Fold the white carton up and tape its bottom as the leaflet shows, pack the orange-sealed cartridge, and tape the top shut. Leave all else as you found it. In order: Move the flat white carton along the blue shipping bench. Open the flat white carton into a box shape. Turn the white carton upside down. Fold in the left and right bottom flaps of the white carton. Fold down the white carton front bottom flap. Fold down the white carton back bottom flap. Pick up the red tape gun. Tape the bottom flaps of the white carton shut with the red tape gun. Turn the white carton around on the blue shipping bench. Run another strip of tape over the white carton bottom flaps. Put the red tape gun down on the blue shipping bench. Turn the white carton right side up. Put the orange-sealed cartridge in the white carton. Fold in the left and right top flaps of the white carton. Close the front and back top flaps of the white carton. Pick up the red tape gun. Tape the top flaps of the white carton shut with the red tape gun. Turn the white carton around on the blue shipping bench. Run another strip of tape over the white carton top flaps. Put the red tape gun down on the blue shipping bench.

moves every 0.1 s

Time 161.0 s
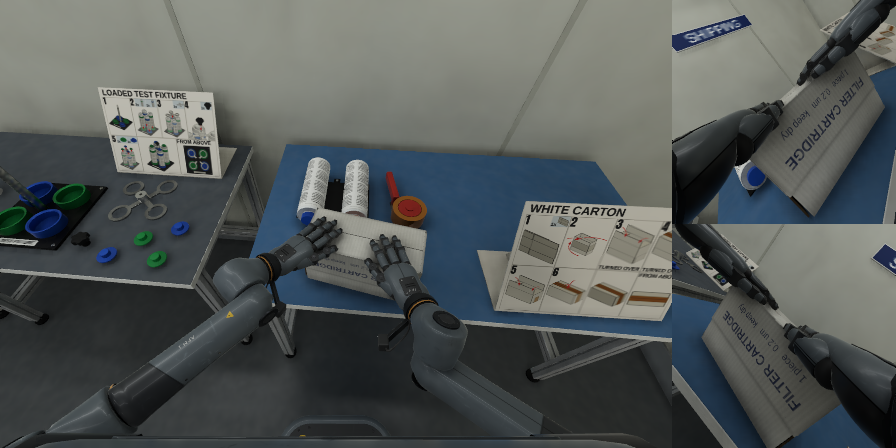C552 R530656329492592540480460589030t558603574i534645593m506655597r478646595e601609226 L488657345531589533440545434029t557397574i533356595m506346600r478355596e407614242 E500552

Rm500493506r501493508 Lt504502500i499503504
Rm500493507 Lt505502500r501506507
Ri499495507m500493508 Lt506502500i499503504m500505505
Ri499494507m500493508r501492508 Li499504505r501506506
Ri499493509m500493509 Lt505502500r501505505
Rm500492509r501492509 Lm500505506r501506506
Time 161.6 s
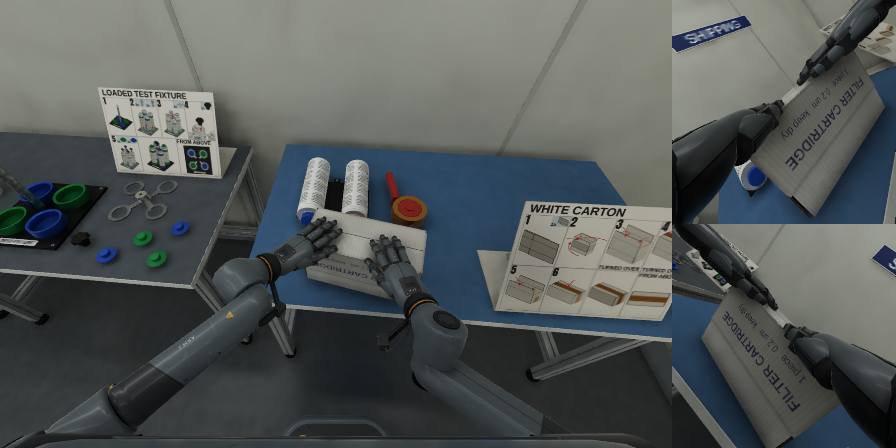C552 R530656329492591540480459589030t558603574i534645594m506654599r478645596e602609226 L488657345531589533440546435029t557397574i533356595m506346600r478355596e407614242 E500552

Ri499492509m500492509 Li499504504r501507507
R502512502i499491509m500492509 Lt506502500i499505505
Ri499491510m500492509 Li499504504m500506506
Ri499492508m500491510r501493507 Li499504505m500506506r501507507
Ri499493508
R503509502 L498510500i499505505m500506507r501507508
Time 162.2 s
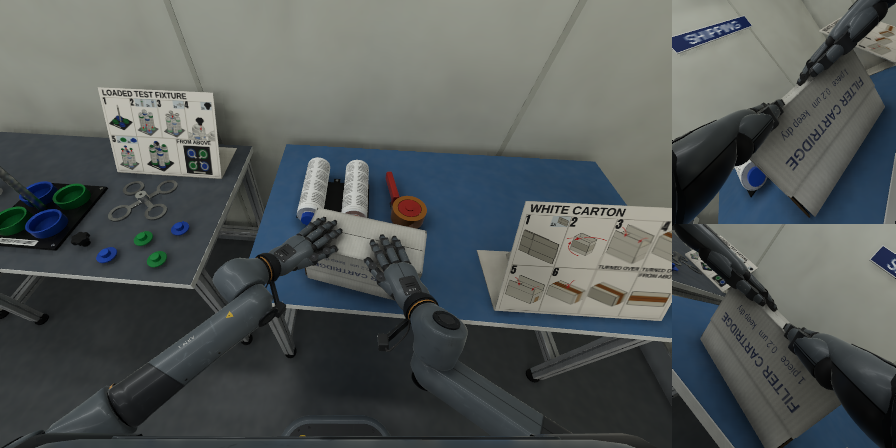C552 R530655329492591540480459589028t558603574i533643596m506653601r478644598e601609226 L488657345531589534440546435029t558397574i533356596m506347600r478356596e407614242 E500552

R503497502m500491510 L498498500i499505505r501508508
R502485502i499494506 L499484500i499505505r501507508
R502476502i499494505m500494506 L499474501t499500500r501505505
R501470500i499495504m500496504r500503497 L499468501t496498500i499503503m500503503r500503503
R501469499i500497502m500499501r499506494e511490513 L500466500m500497496r500496496
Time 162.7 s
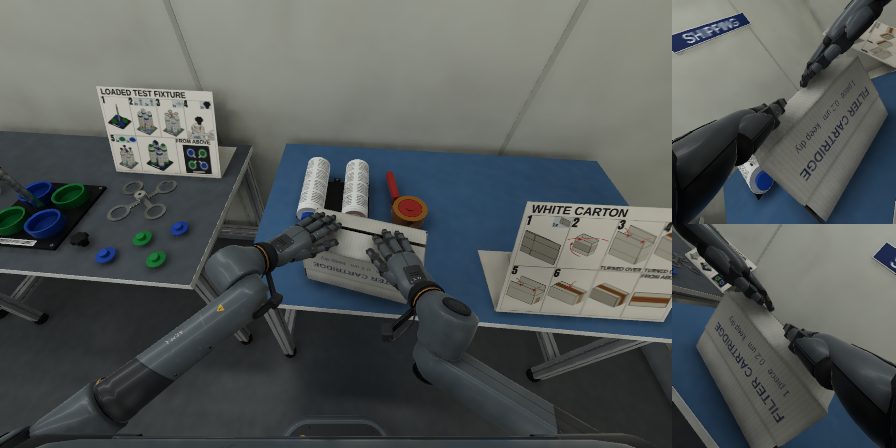C552 R530645328492593536480464591021t558603574i532636604m506647608r479638603e606605228 L487646344528591531438542433025t561398574i533361601m506352607r479363604e404612242 E500552

R500469499i500501500m500501500 L501466500i500497497m500495494r499494494
R500469500i501506494m500506494 L501467501499500500500i500496496r499494494
R500471500498501502500i501507493m500505494 L501470500498499499500i501496496r500497496
R500475500497503505500i501506494m500506493 L500475498496496497500m500499499
R500479499496505507500m500505495 L500480496493494494500
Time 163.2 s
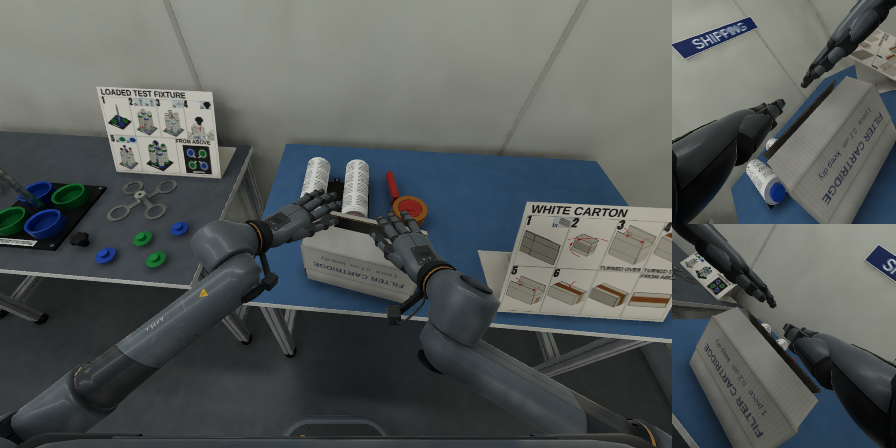C552 R530629328490594532483466593026t558603574i533642598m506650606r478644598e609602232 L487629343529591528441540430028t559397574i533358597m506348601r478356597e402610245 E500552

R501485499495508511500r500500499 L501486494489492491500
R502490500493510515500m500502497e496504494 L501490494486489489500
R503494501492512519500m500500499e494505491 L501495494483487487500
R505496502491514521500 L502497494481485485500
R506496503490515522500m500499501 L501497496481484484500
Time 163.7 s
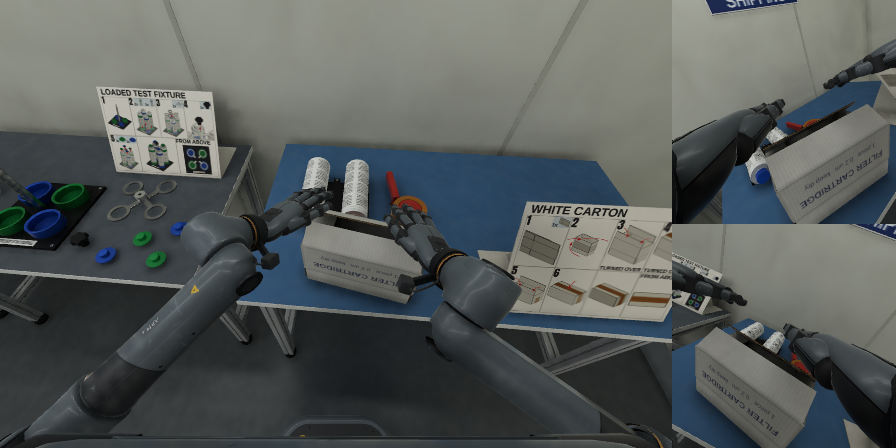C552 R531623328466591524511479597028t558603574i533643597m506653601r478644597e606605229 L488624339546588510466528410028t559397574i533358597m506347601r478356597e408614242 E500552

R507496504490515522500 L500495498480484484500
R508495506491514522500 L500494500480484484500
R510493507490515523500 L499494503480484484500
R513492508490515523500e490506493 L498493506480484484500
R515492510490515522500 L497491508480484484500
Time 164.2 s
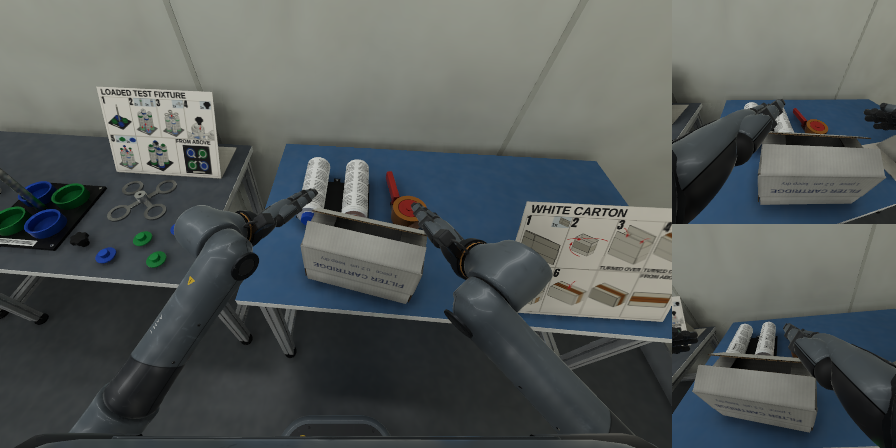C552 R535619331435573521540510591028t558603574i533643597m506653601r478644597e600609223 L489620340571571497500495400028t559397574i533358597m506347601r478356597e419620240 E500552

R516492511490515522500 L495491510480485484500
R518492512490515522500 L493491512480485484500
R521492513490514522500 L491491514480484484500
R523493513490515522500 L490492516480484485500
R523496512491515521500 L489496516481485486500
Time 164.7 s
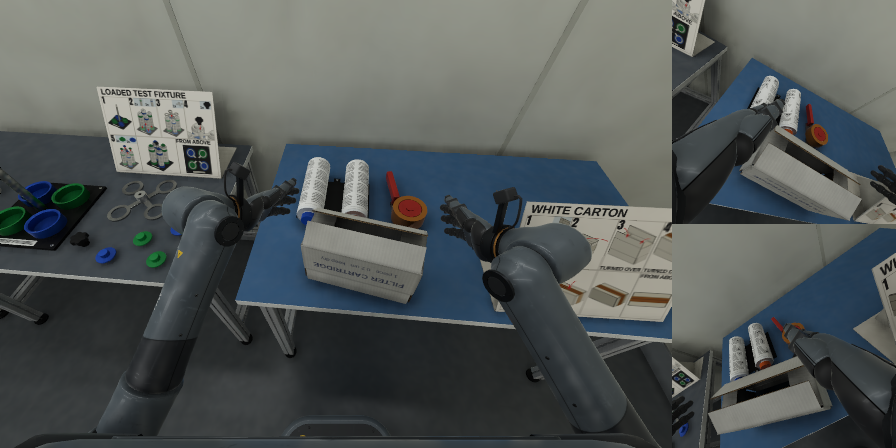C552 R545614338416545530551547572028t558603574i533643597m506653601r478644597e593614223 L485614347590544498521454414028t559397574i533358597m506347601r478356597e429622246 E500552

R520503509492513518500 L490503515484487488500e503499509
R511517501493512512500 L494517511487491492500e494498504
R501530493494511506500 L499530507491495496500e496500499
R495539488494510503500 L502539502494498500500e502501495
R490544486495509501500 L507544500496499501500
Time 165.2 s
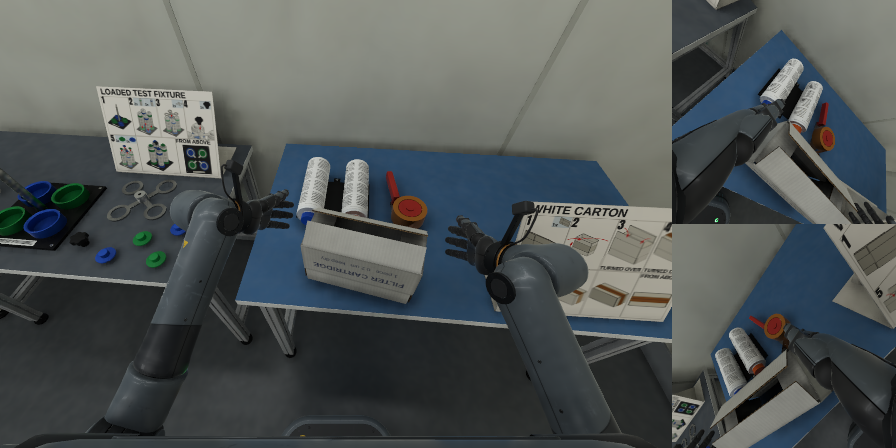C552 R550625338416532544553567552028t558603574i533643597m506653601r478644597e584617216 L483625352595532503525433430028t559397574i533358597m506347601r478356597e429622247 E500552

R483546486497510500500 L514545497497500501500
R481539489498509500500 L517538496498500501500
R487522494499505500500 L510521497
L503506499
hold
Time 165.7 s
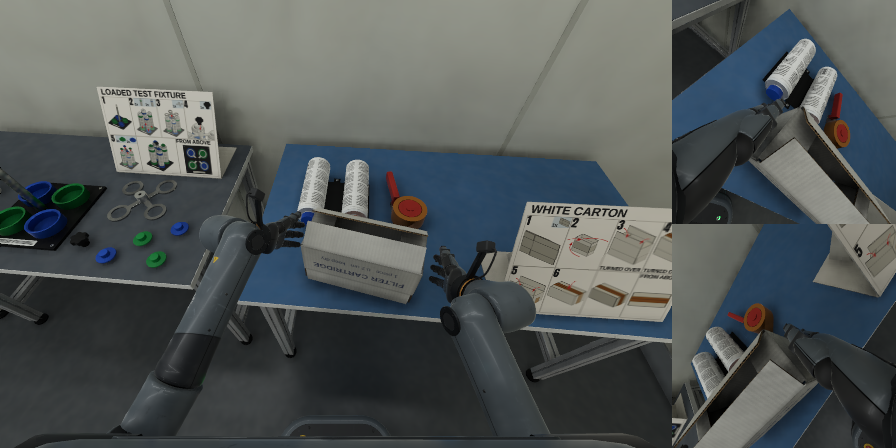C552 R544640334422534552558568544028t558603574i533643597m506653601r478644597e572618208 L489641351594533502526431432028t559397574i533358597m506347601r478356597e433623244 E500552

R500500500
hold
hold
hold
L499500499
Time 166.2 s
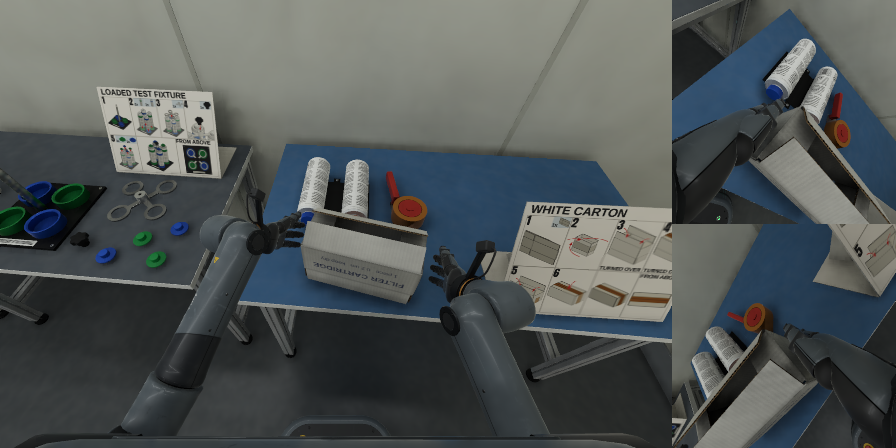C552 R543640334421534552558568544028t558603574i533643597m506653601r478644597e572618208 L489641351594533502526431432028t559397574i533358597m506347601r478356597e433623244 E500552

R500499500 L499499497
L499499498
hold
hold
L501500500
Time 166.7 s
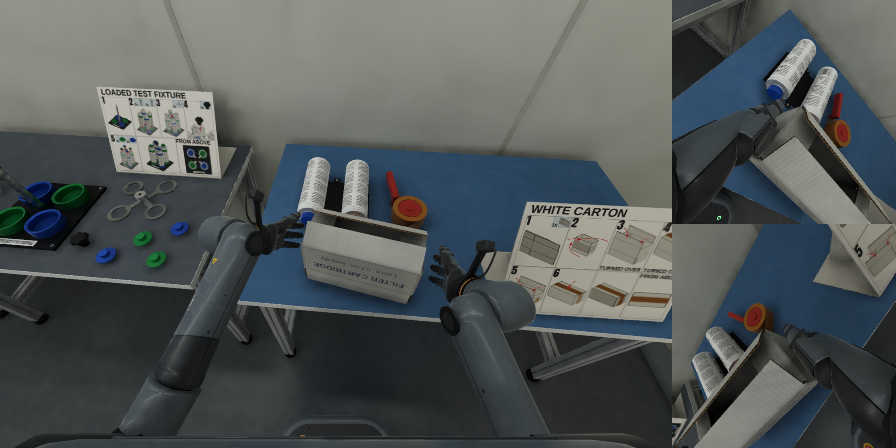C552 R543640334421534552558568544028t558603574i533643597m506653601r478644597e572618208 L489640351594534502526431432028t559397574i533358597m506347601r478356597e433623244 E500552

R496500502 L505500499e497500500
R491500503 L510500498e495499501
R489500504 L512500497e496499501
R488500504 L512500497e497499501
R489500504 L512500497
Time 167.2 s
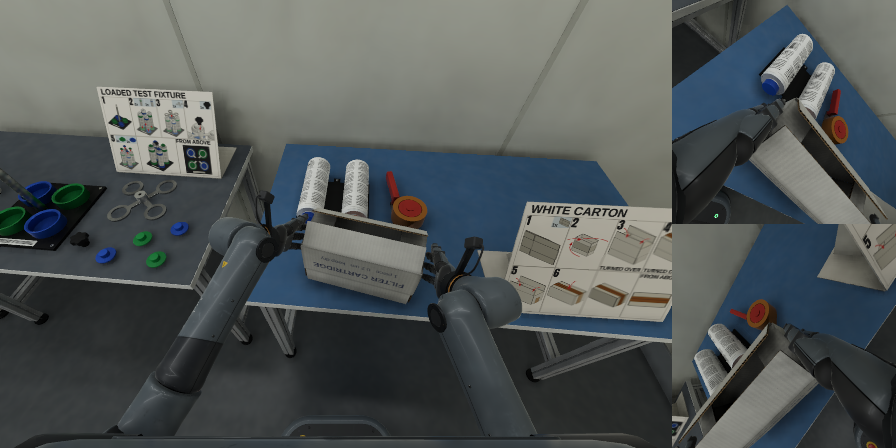C552 R539640336421534552558568544028t558603574i533643597m506653601r478644597e569619210 L494640349594534502526431432028t559397574i533358597m506347601r478356597e431623244 E500552

R489500504e498502505 L512500498
R490500503i500498502e502502505 L513500497
R489500503r500499502e503502505 L514500497r500501502
R490500503i500497503r500499502e503501505 L512500497r500501502
Ri500497503m500497504r500499502 L509500497499501498500m500502503r500502503
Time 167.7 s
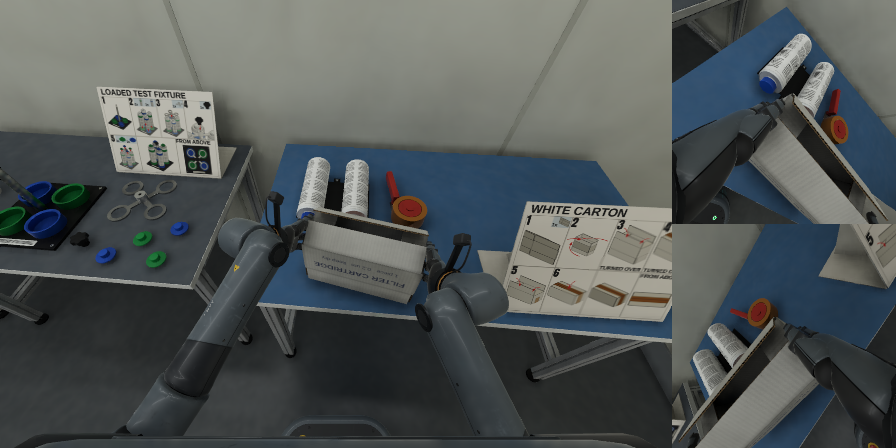C552 R535640338423536553561567542031t558603574i534646592m506656598r478647594e569620212 L497640349593536504529432433031t559397574i534354592m506344597r478352592e433624244 E500552

Rt502500500i499496505m500496505r500497504 Lm500503504r500504505
Rr500496505 Lm500504505
R493499502501497503500t501500500m500494507 L507500497i499505506m500505506r501505506
R493496505501494503500t498501500i499495506 L506497496499498497500m500506507r501506507e495499497
R494493509501490503500i499494507m500493508r501495506 L505493493500494497500i499506507m500506507r501506508e492499493
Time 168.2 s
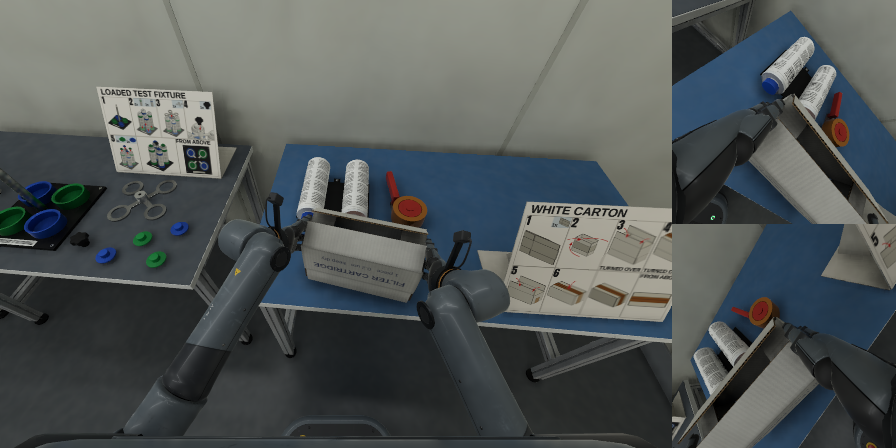C552 R535640338421536550559568544031t559603574i534646592m506656598r478647594e570620213 L497640348593536509533432434031t558397574i534355593m506344598r478353593e432623243 E500552

R494494512501486503500t498500501i499493507m500493509 L505495490500491497500m500506508r501507508e499501486
R494498513501484503500t500500501i499493508m500492509r501494507 L506499490499490497500i499506507m500506508r501507508e503502483
R494502510501487503500 L507503492499493496500i499506507m500508509r501506507e504501487
R495505506501492504500t499500500i499494507m500492509r501494507 L506505495500498496500i499506508r501507508
R502503502t497501500i499493507m500493508r501494507 L498504498500501496500i499506508m500508508r501508509
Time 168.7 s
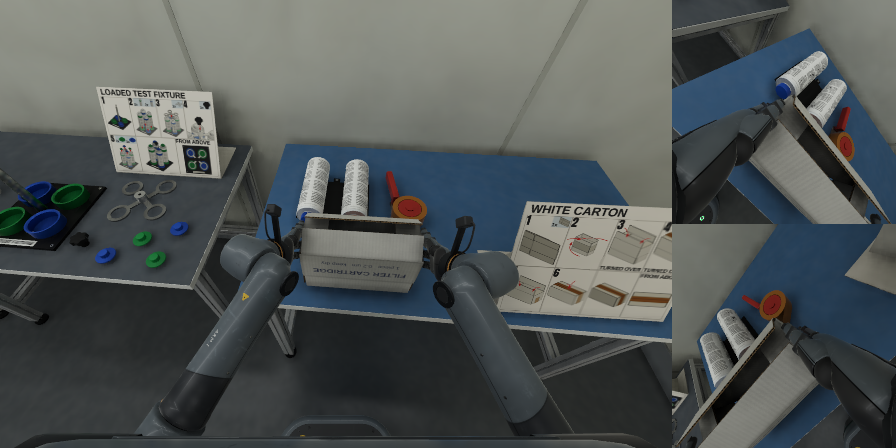C552 R536640343414536537551567553030t560602574i533644595m506654601r478645596e580620222 L495640346590537524543433440029t558397574i533356595m506346601r478355596e432624235 E500552

R511499499t495502500i499493508m500492508r501494507 L488501500i499507508
R517497498500498503500t495502500i499493507m500494506 L482497501499502496500i499507507
R521493499499498502500t500500499i500498503m500495504r500499501 L479493502498501498500i500503502m500501502r501504504e483496503
R519480500497499501500t502499500i500504496m500503496r500503496 L482480503497501499500i500496496m500496496r500496496e479494511
R513466502495499501500m500506494r500504495 L487466505495501500500i501494494m500495495r499494494e483495520
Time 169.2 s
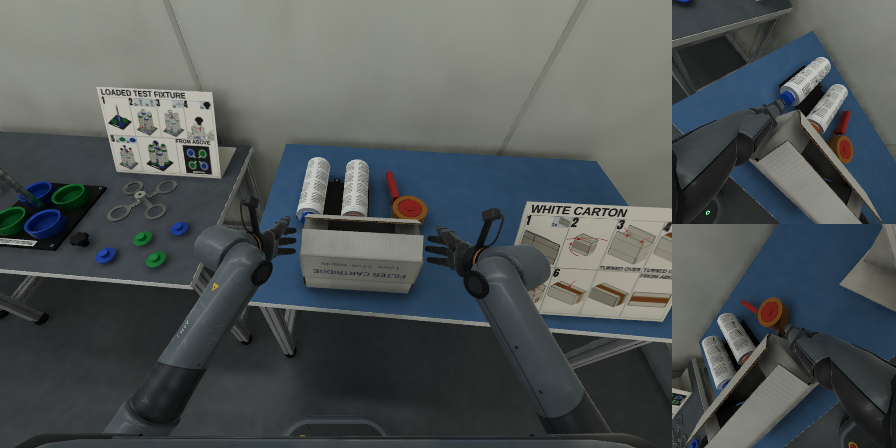C552 R545634342412535534548570552024t557603574i533639600m506648606r478641600e587617223 L486634347592535521540429442025t558397574i533361600m506350605r479360602e425622236 E500552

R509458504493500501500i501504495 L490458506493500500500i501495495e490496526
R508453505492500500500r500502498 L492454506492500500500r500498497
R508451505492499500500m500501499 L493452506492500501500m500499499
R508456504493499501500 L493456505493501501500i500500499
R505472502 L496472503496501500500r500499499
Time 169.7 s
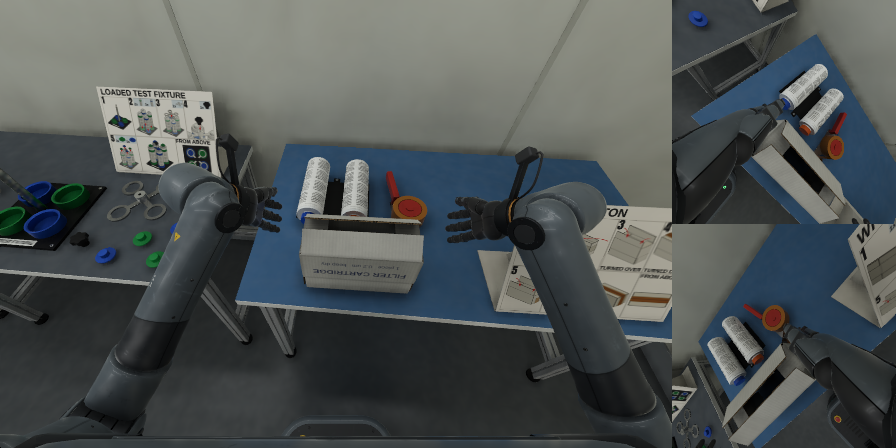C552 R550610344412538529547577543028t558603574i533642596m506653602r478644597e595614237 L482610349591538516541423452028t558397574i533358597m506347601r478356597e421619253 E500552

R501490501499500500500
hold
R500500499 L499500500500500500500
hold
hold
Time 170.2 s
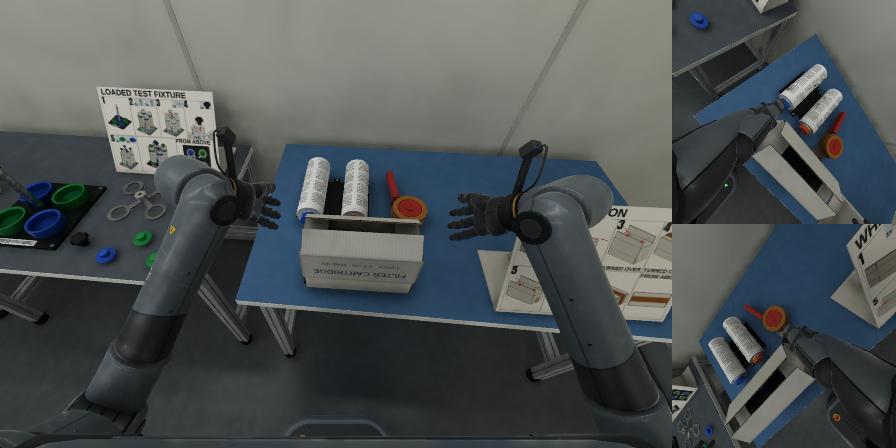C552 R550609344412538529547578542028t558603574i533642596m506653602r478644597e596613239 L482610349591538516540422452028t558397574i533358596m506347601r478356597e422619255 E500552

hold
R501500500 L501500501
hold
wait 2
Lt503502501i500501502m500501500
Lt516515509i499508509m500505505r500502502
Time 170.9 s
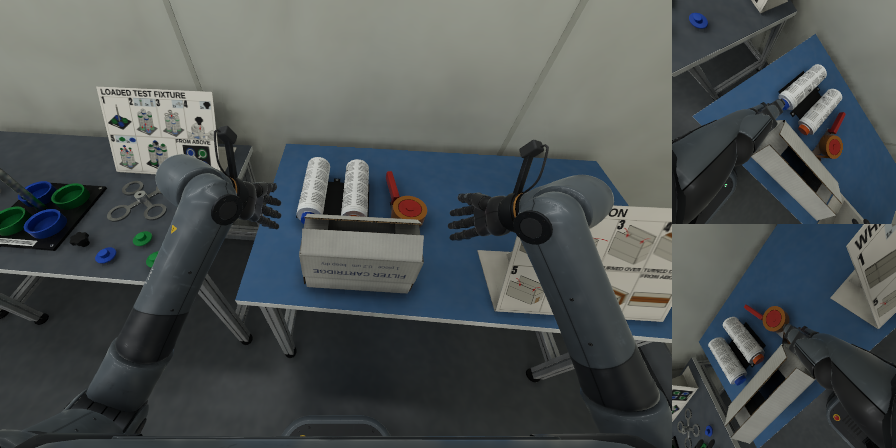C552 R550609344412538529547578542028t558603574i533642596m506653602r478644597e596613239 L482610350591538516540422452028t559397574i533358596m506347602r478356597e422619255 E500552

Lt522543527i497522520m500520515r501511510
Lt504572543i496531524m500530518r502522518
Lt464590543i497524517m500532516r503530519
Lt443578525m500523509r502522512
Lt450550507i499508504m500517505r502515507
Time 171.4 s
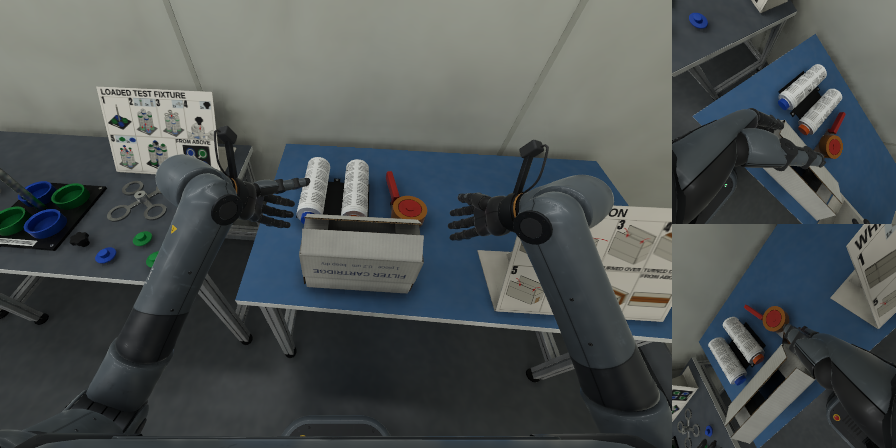C552 R550609344412538529547578542028t558603574i533642596m506653602r478644597e596613239 L482610350591538516540422452087t546489625i530388621m506383623r481385618e422619255 E500552

Lt476523498m500510502r501508503
Lt488509497
R494497500502497496500 L493499499503504501500t494495500i499506502m500507500r501508501
R484492500507491489500 L482497497508511502500t495487501i499511502m500511500r501512500
R478489500511487483500 L473496496511516502500t498486501i499515501m500511500r501513500
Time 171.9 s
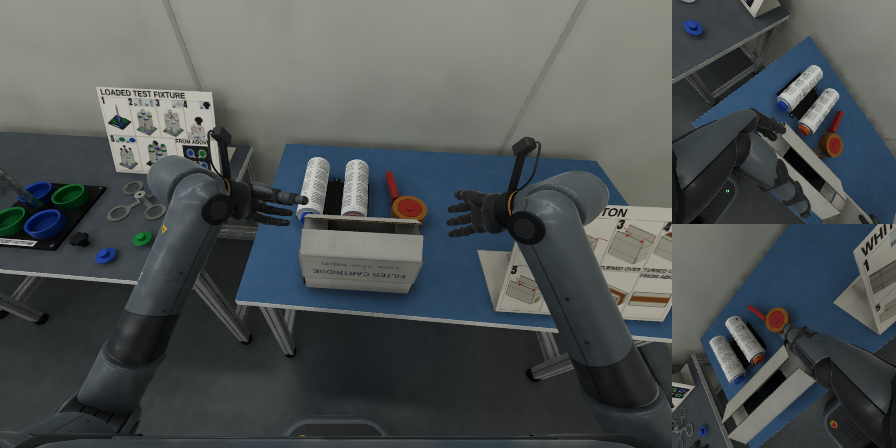C552 R547608344413543525550572549028t558603574i533642596m506653602r478644597e597612241 L478609349592539511538426445092t517507623i529399625m506398625r482398621e418618254 E500552

R477488500513485482500 L470495496512518501500i499512500m500511500r501512500
R479489501513485483500 L471495496513518501500i499509499m500512500r501513500
R482491502512486483500 L472495497513518502500i499509500m500512500r501511500
R485491502512486483500 L473495496512518502500t500498498i500505500m500505500r500505500
R487491503512486483500 L473495497512518502500t500492500i500505500m500505500r500503500
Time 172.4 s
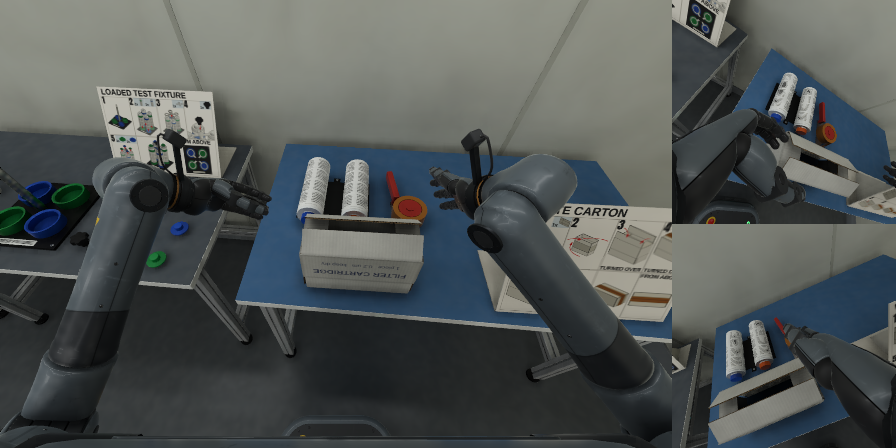C552 R537603344427566516552538577028t558603574i533642596m506653602r478644597e603607250 L463607346590542489516443419064t517496624i527416625m506415625r484416621e409614250 E500552

R488492504513486482500 L473495496513518502500i500505500r500502500
R489492505513486482500 L472494496513518502500t500499500i500502500m500502500
R490492506512486483500e510484516 L472494496512518502500t500498500m500501500
R492492508512486483500 L472494496512518502500t501488499i500506499m500504499
R495492509512486483500 L473495496513518502500t500499500i500499500m500501500
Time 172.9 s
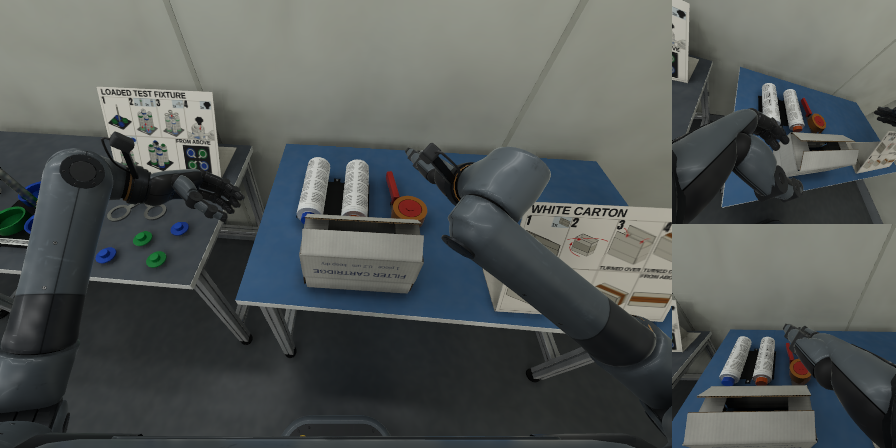C552 R532599347449584518535501594028t558603574i533642596m506653602r478644597e608599259 L447604343581550470488465407053t517488624i527420625m506418625r484418621e403609251 E500552

R496491510512486483500 L473495496513518502500t500501500
R497490511512486483500 L473494495512518502500
R499490513512486483500 L473494495512518502500t500502500m500499500
R500489515512486483500 L474494496513518502500
R501487516512486483500 L474495495512518502500e486484508
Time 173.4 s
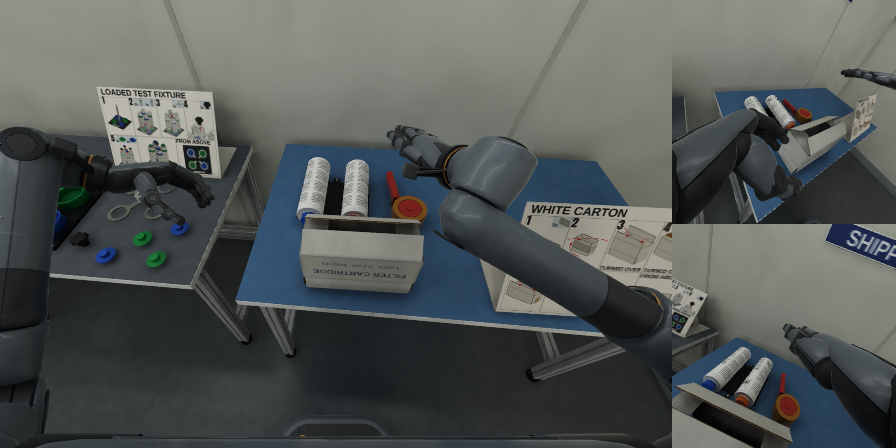C552 R531594354473592528504472596028t558603574i533642596m506653602r478644597e612590266 L432601340567562459457487411054t517489624i527418625m506418625r484418621e398604257 E500552

R502486518512486483500 L474495495512518502500e479476505
R502485519512486483500 L473494495513518503500e477472503
R501487515510489487500 L479495496510514502500e482478502
R501494506 L490498498e492490501
R501498501
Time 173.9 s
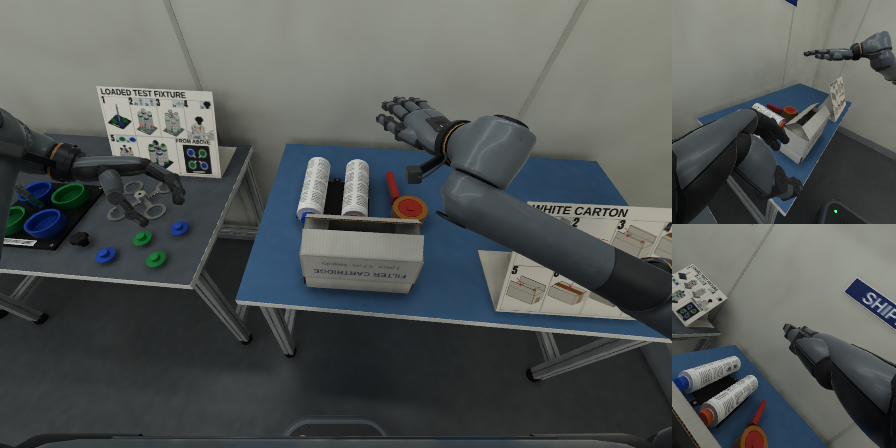C552 R532588363489591541476458587028t558603574i533642596m506653602r478644597e614582270 L420600338553572455435500424054t517489624i527418625m506418625r484418621e389593258 E500552

L501499500500500500500
R501500500500500500500
R500500500
hold
hold
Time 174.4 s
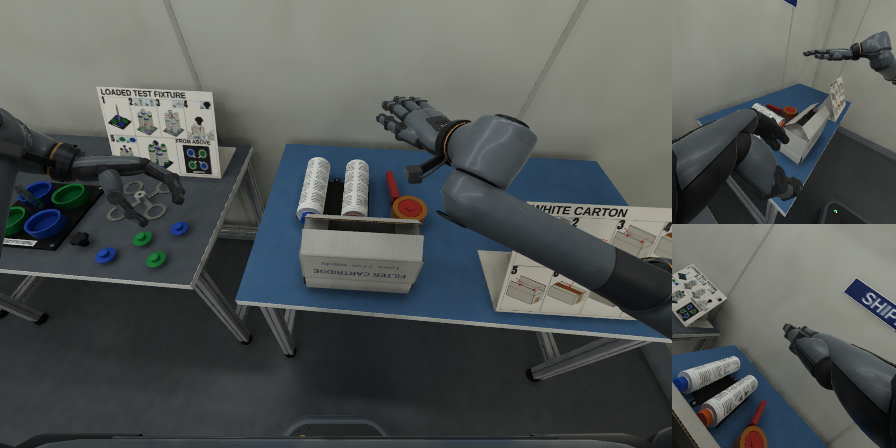C552 R532588363489591541476458587028t558603574i533642596m506653602r478644597e614582270 L420599338553572455435500424054t517489624i527418625m506418625r484418621e389593258 E500552

hold
L501500499
hold
hold
hold
B502500497
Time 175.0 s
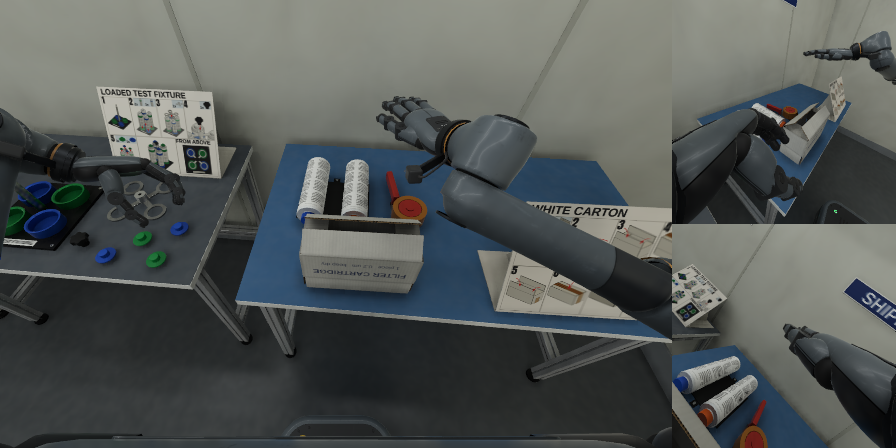C552 R532588363489591541476458587028t558603574i533642596m506653602r478644597e614582270 L420600338553572455435500424054t517489624i527418625m506418625r484418621e389593258 E500552

B507500489
R500500500 B513500477
R501501502 B520499465
L502501503 B528499455
R503502503 L503501503 B534498447
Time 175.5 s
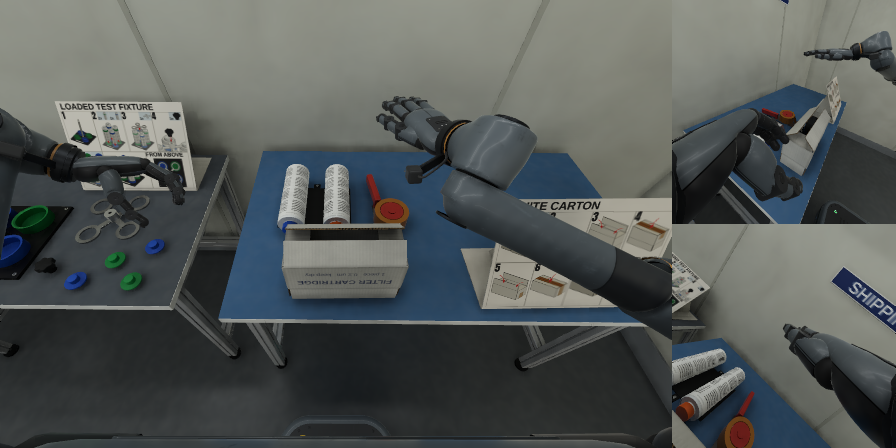C552 R532587363489591541476457587028t558603574i533642596m506653602r478644597e616582271 L420599338553572455436500424054t517489624i527418625m506418625r484418621e390593263 E500552

L502500503 B538498439
B542497433
B546497428
R502500500 L502500500 B548497425
R502501502500501500500 B547497425
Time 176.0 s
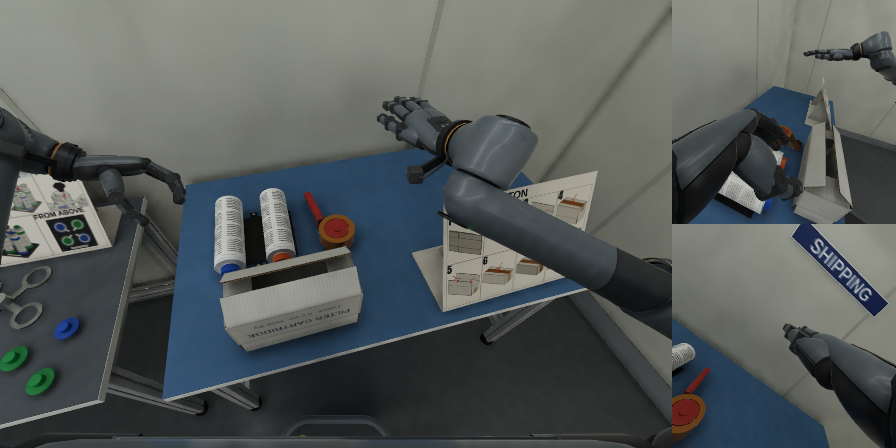C552 R533588363489591541476458587028t558603574i533642596m506653602r478644597e615582270 L421599338553572455435500424054t517489624i527418625m506418625r484418621e389593258 E500552

B547497424
L501499499 B546497426
B544497430
B540497437
B536498444
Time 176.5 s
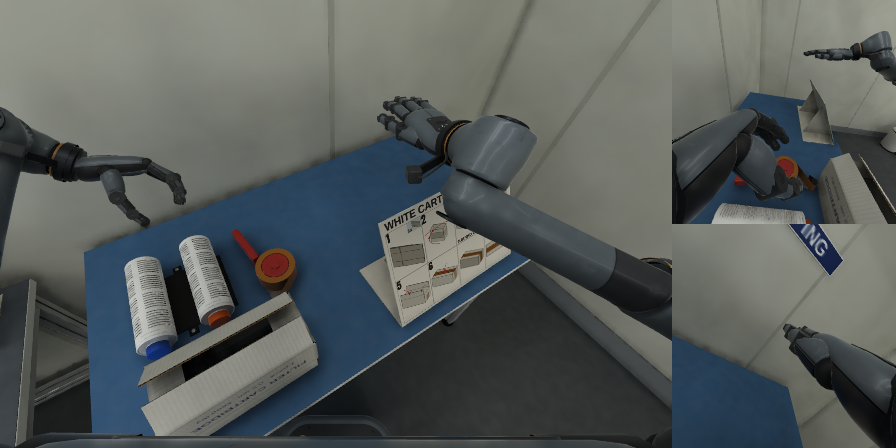C552 R533588362489591541477458588028t558603574i533642596m506653602r478644597e614582270 L421600338553572455435500424054t517489624i527418625m506418625r484418621e389593258 E500552

L500499498 B530498454
B524499462
L499499497 B517499474
R499498497 B510499485
R497499498500499500500 L498499497
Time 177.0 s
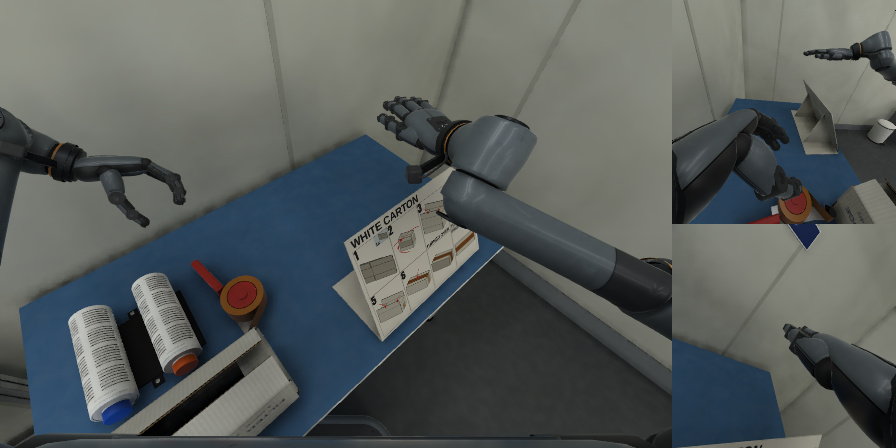C552 R533588362489591541477458588028t558603574i533642596m506653602r478644597e614582270 L420600338553572455435500424054t517489624i527418625m506418625r484418621e389593258 E500552

hold
hold
R500499499
hold
hold
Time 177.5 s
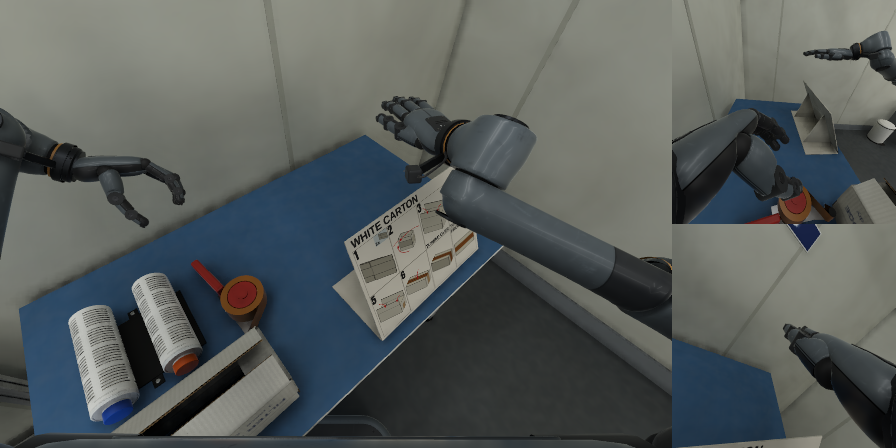C552 R532588363489591541476458587028t558603574i533642596m506653602r478644597e614582271 L420599338553572455435500424054t517489624i527418625m506418625r484418621e389593258 E500552

L500500500
hold
hold
hold
L501523501
